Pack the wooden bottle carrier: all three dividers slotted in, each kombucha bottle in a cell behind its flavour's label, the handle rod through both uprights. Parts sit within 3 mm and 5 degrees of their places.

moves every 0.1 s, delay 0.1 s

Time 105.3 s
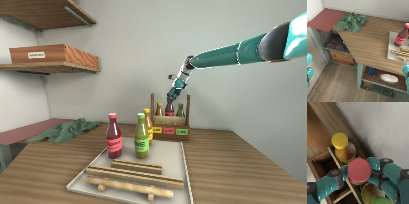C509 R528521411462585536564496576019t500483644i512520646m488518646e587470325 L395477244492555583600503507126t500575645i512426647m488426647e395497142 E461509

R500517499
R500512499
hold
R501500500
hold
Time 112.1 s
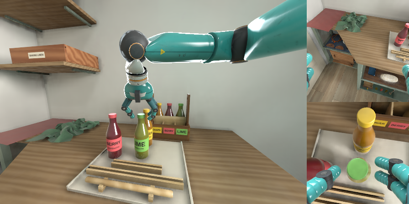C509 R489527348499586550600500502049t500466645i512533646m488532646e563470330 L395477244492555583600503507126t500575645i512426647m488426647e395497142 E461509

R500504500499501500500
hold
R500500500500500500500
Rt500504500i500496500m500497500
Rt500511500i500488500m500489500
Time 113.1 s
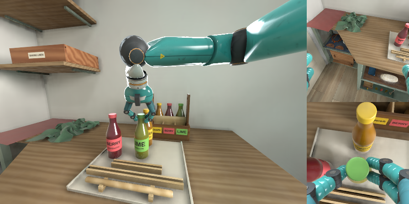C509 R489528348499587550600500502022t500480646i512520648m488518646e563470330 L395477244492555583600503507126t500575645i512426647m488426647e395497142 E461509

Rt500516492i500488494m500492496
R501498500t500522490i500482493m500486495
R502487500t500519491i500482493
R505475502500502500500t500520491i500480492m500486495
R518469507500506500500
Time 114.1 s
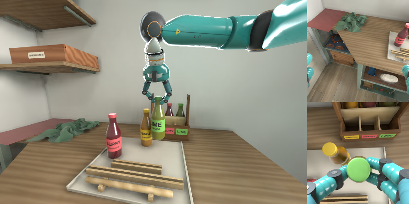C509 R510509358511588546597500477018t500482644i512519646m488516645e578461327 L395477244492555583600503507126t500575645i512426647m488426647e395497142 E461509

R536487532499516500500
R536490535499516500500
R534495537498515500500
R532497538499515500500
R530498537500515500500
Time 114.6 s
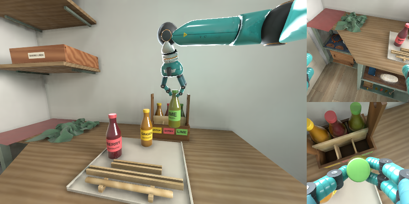C509 R530505377523589538587499450018t500482644i512519646m488516645e584459325 L395477244492555583600503507126t500575645i512426647m488426647e395497141 E461509

R528499534500514500500
R522499527500511500500
R515499518500507499500
R507499509
hold
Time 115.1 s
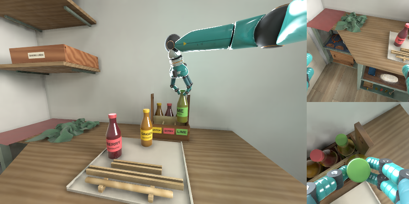C509 R541506389530590533577498436018t500482644i512519646m488516645e582460325 L395477244492555583600503507126t500575645i512426647m488426647e395497141 E461509

R500498499500500500500
hold
hold
hold
R500503503501500501500
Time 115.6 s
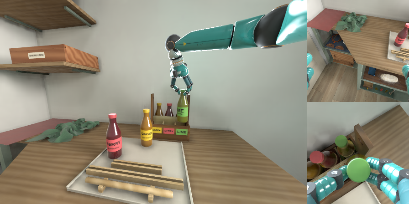C509 R541506389529590533577498436018t500482644i512519646m488516645e583460325 L395477244492555583600503507126t500575645i512426647m488426647e395497142 E461509

R501509505501500502500
R501513504500500502500
R500516501
R499524499
R499530499
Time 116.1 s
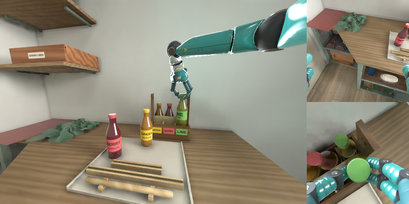C509 R541514391528590533577500436018t500482644i512519646m488516645e583463326 L395477244492555583600503507126t500575645i512426647m488426647e395497142 E461509

R499529500
R500524500
R500517499
R500512499
R499505499
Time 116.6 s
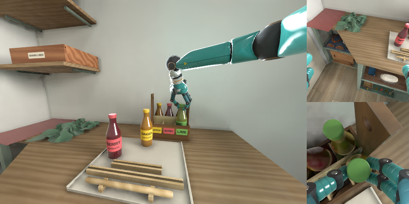C509 R541527391528590533577500436018t500482644i512519646m488516645e583468326 L395477244492555583600503507126t500575645i512426647m488426647e395497142 E461509

hold
hold
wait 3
R501499500500500501500
R501500500499500501500
R501502500
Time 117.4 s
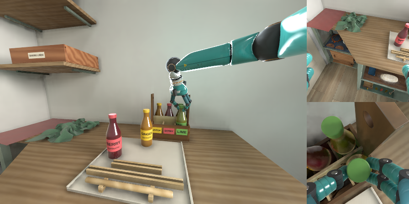C509 R541528391527591533577501436018t500482644i512519646m488516645e584468326 L395477244492555583600503507126t500575645i512426647m488426647e395497142 E461509

R500502500
hold
R500500499
hold
hold
R500501500t500515494i500485494m500490496
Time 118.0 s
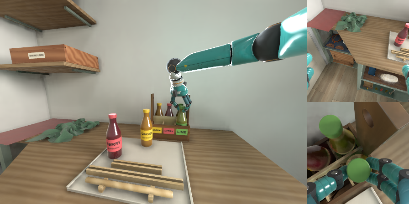C509 R541529391527591532577500436019t500482644i512519646m488516645e584469326 L395477244492555583600503507126t500575645i512426647m488426647e396497142 E461509

Rt500505498i500495498m500497499
Rt500499500i500501500m500501500
Rt500498500i500502500m500502500
Rt500497500i500503500m500503500
Rt500496500i500504500m500504500
Rt500491501i500508500m500509501
Rm500509501
hold
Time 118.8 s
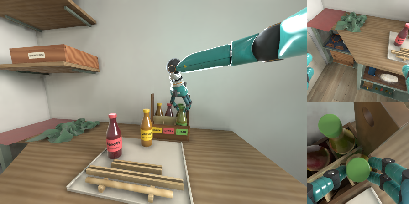C509 R541529391527591532577500436033t500474645i512525647m488523646e584469326 L395477244492555583600503507126t500575645i512426647m488426647e395497142 E461509

Rm500504501
hold
Rt500499500
Rm500501500
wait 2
R500488500500497500500t500496500i500504500m500504500
R500475499500493500500m500504500
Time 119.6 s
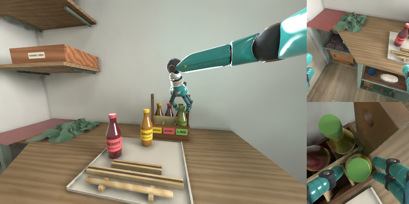C509 R541527391526591533578500437043t500470645i512529647m488529647e584468326 L395477244492556583600503507126t500575645i512426647m488426647e395497142 E461509

R496467495501489500500e508482496
R489467491501487499500i500502500
R480469484502485499500
R473472478502484499500
R471473476501483499500
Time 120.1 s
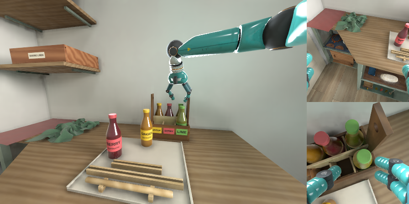C509 R533510384518589541591500459049t500466645i512533647m488533647e587460324 L395477244492555583600503507126t500575645i512426647m488426647e396497142 E461509

R470473475501483499500
R470473475502483500500
R469474476502483500500
R469477477501483500500
R469481477501483500500
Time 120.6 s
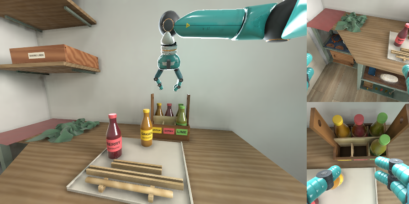C509 R514495370503588548600500493049t500466645i512533647m488533647e584456324 L395477244492555583600503507126t500575645i512426647m488426647e395497142 E461509

R469486479502483500500
R468490480502483500500
R467496481502483500500
R467501482502483500500e487499503
R466506484502483501500
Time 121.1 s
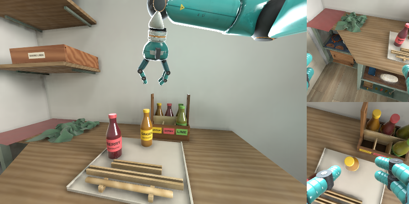C509 R496492360487586550597500525049t500466645i512533647m488533647e577455326 L395477244492556583600503507126t500575645i512426647m488426647e395497142 E461509

R466510485501483501500
R466517486501483501500
R465521488502483501500
R464524489502483502500
R464526489502483502500
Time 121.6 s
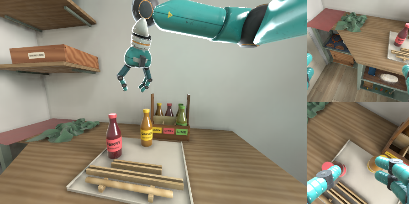C509 R478501354472584547586500552049t500466645i512533647m488533647e568460328 L395477244492555583600503507126t500575645i512426647m488426647e395497142 E461509

R466526489502483502500
R468524490502484501500
R475518493501488501500
R483513495500492501500
R492506498500496501500
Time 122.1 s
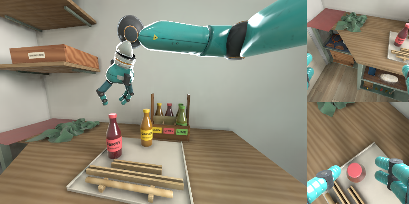C509 R463512349460582540570500571049t500466645i512533647m488533647e561467330 L395477244492555583600503507126t500575645i512426647m488426647e396497142 E461509

R498502499
hold
hold
R501511500
R501522500
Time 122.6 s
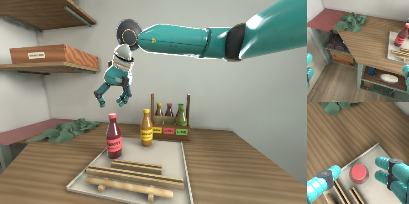C509 R462514349459582540569500572049t500466645i512533647m488533647e561469330 L395477244492555583600503507126t500575645i512426647m488426647e396497142 E461509

R501527500
R501526500501500501500e501509501
R500523500e501508501
R500518500
R500509500
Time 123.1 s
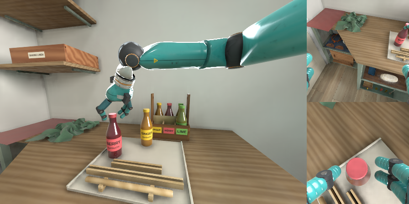C509 R462527349458581540569500572049t500466645i512533647m488533647e561474330 L395477244492555583600503507126t500575645i512426647m488426647e395497142 E461509

hold
hold
Rt500504500i500496500m500496500
Rt500512500i500488500m500488500
Rm500488500
Rt500512500i500488500m500488500
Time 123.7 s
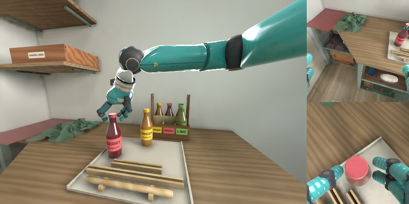C509 R463528349458581540569500572032t500475645i512524647m488524647e561474330 L395477244492555583600503507126t500575645i512426647m488426647e395497142 E461509

Rt500511500i500488500m500488500
Rt500505499i500497499m500497499
R500500500t500512495i500491496m500493497
Rt500520490i500485493m500488494
R500498500t500521490i500483493m500487494
R502488500t500522490i500480493m500484494
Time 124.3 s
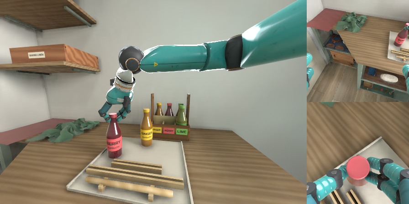C509 R463528349458582540569500572020t500482645i512520646m488516645e561474330 L395477244492555583600503507126t500575645i512426647m488426647e395497142 E461509

R507478499500501500500
R521474496500502500500m500485495
R538479493499503499500
R547482495499503498500
R548483499499502498500
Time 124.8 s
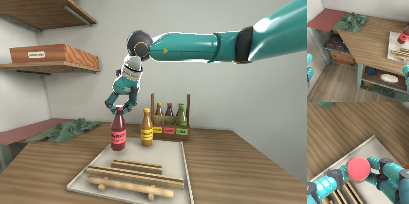C509 R474518347461582541572500570019t500482645i512520647m488515646e574467329 L395477244492555583600503507126t500575645i512426647m488426647e395497142 E461509

R547483504499501498500
R546484508499499498500
R546485513499497498500
R545485518499496498500
R542486524499495498500
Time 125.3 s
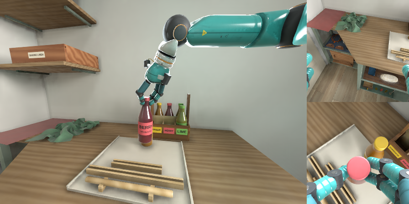C509 R500510351463584539571498571019t500482645i512520647m488515646e598458319 L395477244492555583600503507126t500575645i512426647m488426647e395497142 E461509

R538488529499494499500
R533490535499494499500
R529493540499496499500
R523496544500498499500
R519498546500499499500i500480492m500487495e495502504
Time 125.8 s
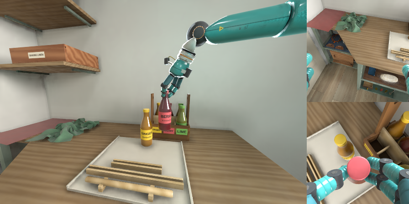C509 R518505369461586534564499577019t500482645i512520647m488515646e606455313 L395477244492555583600503507126t500575645i512426647m488426647e395497142 E461509

R514499545
R510499542
R508501532
R506500522501501500500
R503499510
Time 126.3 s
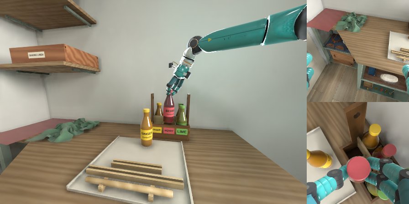C509 R525505391462586534564498577019t500482645i512520647m488515646e599459318 L395477244492556583600503507126t500575645i512426647m488426647e395497142 E461509

hold
hold
R500499500
hold
hold
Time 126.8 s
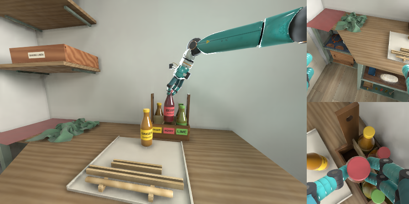C509 R525506392462586534564498577019t500482645i512520647m488515646e599459318 L395477244492555583600503507126t500575645i512426647m488426647e395497142 E461509

Rt500521491i500479491
hold
hold
hold
R501502502499500499500
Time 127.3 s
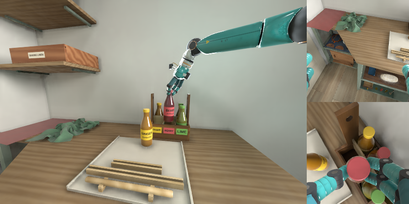C509 R525506392462586534564498577019t500482645i512519647m488515646e599459318 L395477244492555583600503507126t500575645i512426647m488426647e395497142 E461509

R502507504498500497500
R501513503
R500517501
R500524499
R500528499
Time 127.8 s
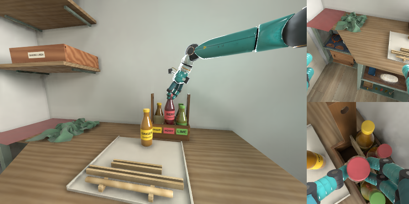C509 R526516393464588532564498577018t500482645i512519647m488515646e597462320 L395477244492555583600503507126t500575645i512426647m488426647e395497142 E461509

R500527499
R501522500
R500516500
R500511499
R500505499
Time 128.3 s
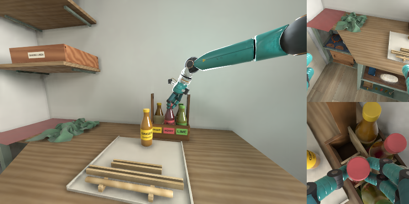C509 R526526394464588533564498577018t500482645i512519647m488515646e597466320 L395477244492555583600503507126t500575645i512426647m488426647e395497142 E461509

hold
hold
hold
hold
Rm500488496
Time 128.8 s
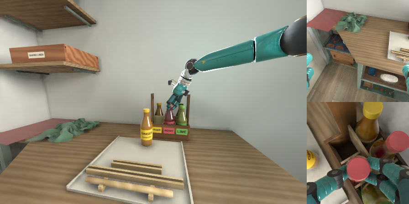C509 R526527394464588533564498577018t500482645i512519647m488515646e597466320 L395477244492555583600503507126t500575645i512426647m488426647e395497142 E461509

hold
hold
hold
R500499499500500499500
R500500499499500499500
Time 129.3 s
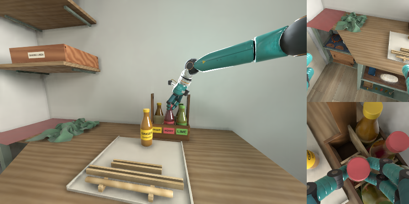C509 R526527393465588533564497577018t500482645i512519647m488515646e597466321 L395477244492555583600503507126t500575645i512426647m488426647e395497142 E461509

R500501499
R500502500
hold
hold
hold
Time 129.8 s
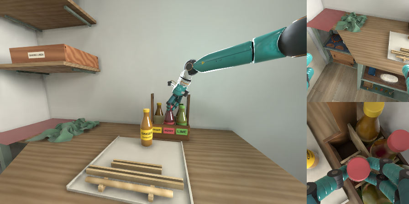C509 R526528394465588532564498577019t500482645i512520647m488515646e597467321 L395477244492555583600503507126t500575645i512426647m488426647e395497142 E461509

R500500500t500511496i500489496m500494498
Rt500499500i500499500m500499500
Rt500499500i500501500m500502500
Rt500498500i500503500m500503500
Rt500497500i500504500m500504500
Rt500492500i500508500m500510500
Rt500491500m500511501
Rm500509500
Rm500505500
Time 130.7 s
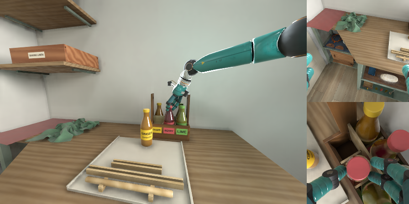C509 R526528394465588532564498577038t500472645i512528647m488526647e597467321 L395477244492555583600503507126t500575645i512426647m488426647e395497142 E461509

hold
hold
hold
R500488500t500496500i500504499m500504500
R499477499
R493472494
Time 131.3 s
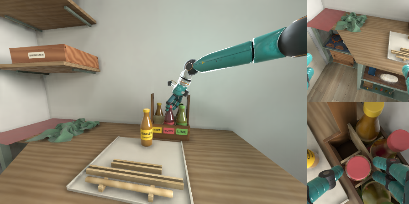C509 R526523393465588532564498577047t500468645i512532646m488531646e597465321 L395477244492555583600503507126t500575645i512426647m488426647e395497142 E461509

R484475487501501501500i500501500
R473483480501502503500
R466490474502502504500e496493501
R462494470502502504500
R462493470502502504500
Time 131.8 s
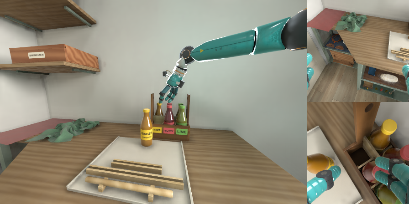C509 R511514382462585535567499575050t500466645i512533646m488533646e595461321 L395477244492555583600503507126t500575645i512426647m488426647e395497142 E461509

R463495471502502504500
R467495474502502503500
R474496480502502502500
R483497487501501502500
R492498493
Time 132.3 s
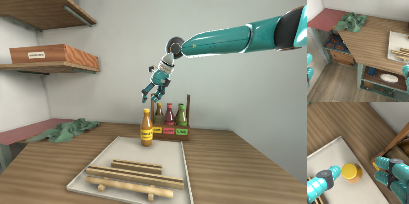C509 R496512371459582540569499572050t500466645i512533646m488533646e590462324 L395477244492555583600503507126t500575645i512426647m488426647e395497142 E461509

R498499498
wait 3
R500500500
hold
R500501500
hold
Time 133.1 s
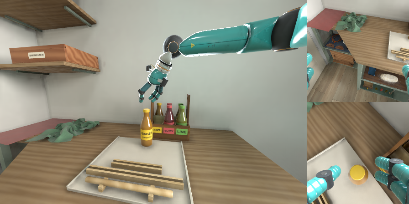C509 R494512370458582539569500573050t500466645i512533646m488533646e589462324 L395477244492555583600503507126t500575645i512426647m488426647e395497142 E461509

hold
hold
R500511499500501500500
R500522498
R500527498
R500525499
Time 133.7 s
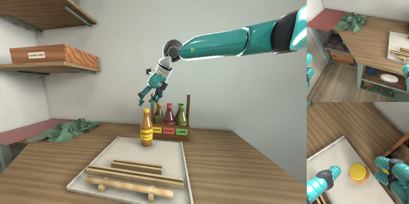C509 R494518369459582540570500572050t500466645i512533646m488533646e589465324 L395477244492555583600503507126t500575645i512426647m488426647e395497142 E461509

R500523500
R500518500
R500510500501500500500
hold
hold
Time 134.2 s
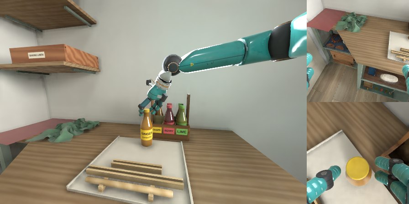C509 R494527369459582540569499572050t500466645i512533646m488533646e589469325 L395477244492555583600503507126t500575645i512426647m488426647e395497142 E461509

hold
Rt500508500i500492500m500492500
Rt500512500i500488500m500488500
Rt500512500i500488500
Rt500512500i500488500m500488500
hold
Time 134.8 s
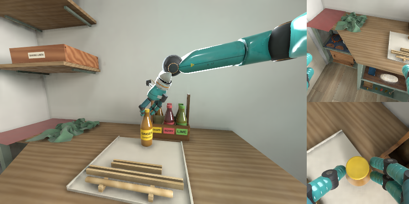C509 R494527369459582540569500572025t500479645i512521647m488521646e589469325 L395477244492555583600503507126t500575645i512426647m488426647e395497142 E461509

Rt500506498i500496499m500496499
Rt500513494i500489496m500492497
Rt500521489i500483492m500486493
R500494501
R500483500t500522490i500481492m500485494e500489499
R500470502500499500500
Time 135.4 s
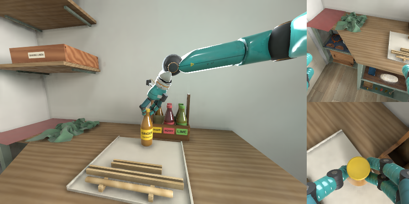C509 R494523369459582540569500572019t500482644i512520646m488516645e589467324 L395477244492555583600503507126t500575645i512426647m488426647e395497142 E461509

R502463504t500521491i500480493
R506463510499499499500
R510466517499498498500
R515473525499498497500
R519481532498498497500
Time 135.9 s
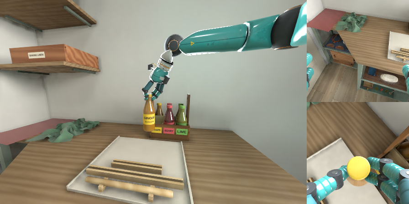C509 R499508376460584538567499574019t500482644i512519647m488516645e590461323 L395477244492555583600503507126t500575645i512426647m488426647e395497142 E461509

R521489536498497498500
R521496537499497498500
R519499532500498497500
R513499523500499498500
R508498514500499499500
